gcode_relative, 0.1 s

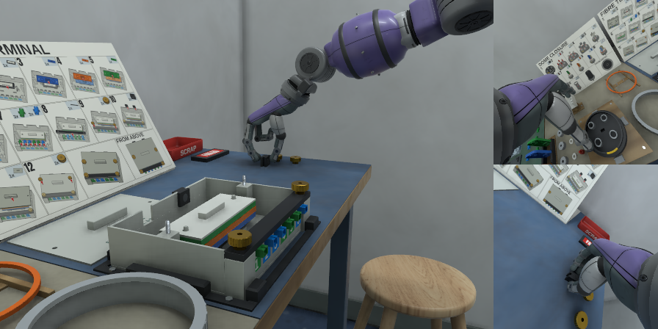R 514 -458 22, 0 0 -100, 100 8 0, 23, tips 15 28 124, 23 66 125, 7 66 125, -10 40 66. L 412 353 255, 0 0 -100, -100 0 0, 96, tips 15 12 123, 21 -106 124, 4 -106 125, -13 -107 122. Base. Camera 156 400 245, 41 -88 -25, -91 -42 -1

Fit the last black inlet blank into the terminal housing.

T1 G91 G1 X0.0 Y0.0 Z0.0 A0.0 B0.0 C0.0 S17.2
T1 M100 (thumb) 0.2 4.1 0.0
T1 M100 (index) 0.0 -4.1 0.0
T1 M100 (middle) 0.0 -3.5 -0.2
